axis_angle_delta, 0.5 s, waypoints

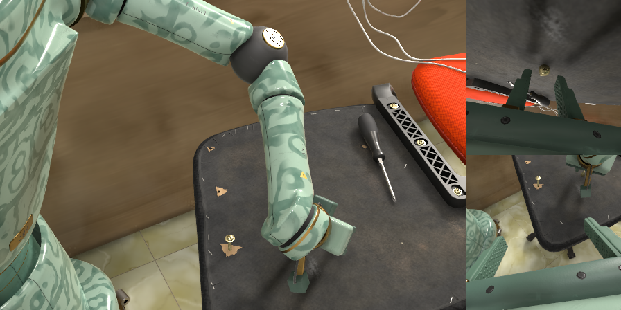R 472 -95 666, -5 82 -57, 94 23 24, 110. L 587 222 566, 19 67 -72, -96 27 0, 34. Camera 606 -403 1300, -21 70 -69, 96 29 1

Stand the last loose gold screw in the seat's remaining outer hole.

right position: 0.0 0.0 0.0
left position: 0.1 0.1 -1.5; rotation: 0.03 0.06 -1.00 0.5
